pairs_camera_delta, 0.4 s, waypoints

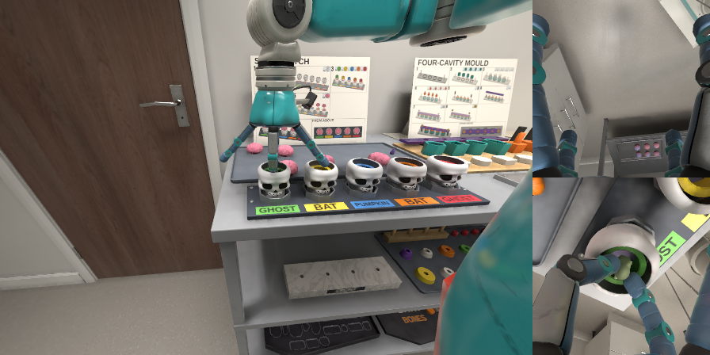R 14 -24 332, 0 88 48, -9 47 -88, 9, tips 0 -11 123, 92 0 112, 0 12 123, -94 0 111. L -489 1 -109, 0 88 48, 75 -32 58, 126, tips 0 73 123, 73 0 123, 0 -73 123, -73 0 123. Base. Head -41 29. Camera 214, 0 -88 -48

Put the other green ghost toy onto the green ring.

R: position x=+0 y=+0 z=-1 grip=+4 thumb thumb_x=+0 thumb_y=-2 thumb_z=+0 index index_x=-3 index_y=+0 index_z=+2 middle middle_x=+0 middle_y=+2 middle_z=+0 ring ring_x=+0 ring_y=+0 ring_z=+0 | L: position x=+0 y=+0 z=+0 | base forward=+0 left=+0 turn_left=+0.0
